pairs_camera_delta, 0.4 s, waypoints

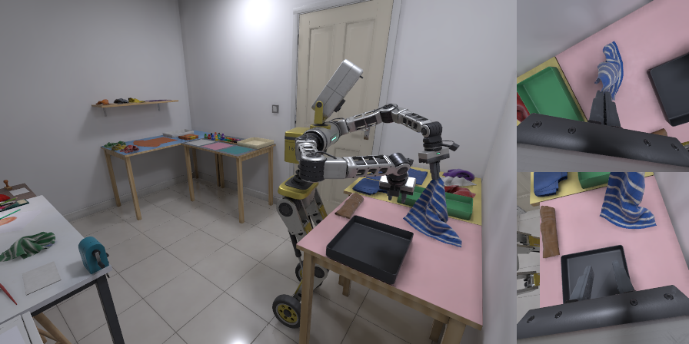R 545 103 990, 37 62 69, 79 17 -58, 35. L 782 19 1110, 21 96 19, -96 24 -14, 2. Base. Camera 1429, -2 -94 -34

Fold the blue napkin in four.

R: position x=+18 y=+5 z=+12 rotation rx=+9.5 ry=+3.1 rz=-6.4 grip=+2 | L: position x=+3 y=-45 z=-2 rotation rx=+1.6 ry=+15.6 rz=-1.4 grip=-2 | base forward=+0 left=+0 turn_left=+0.0
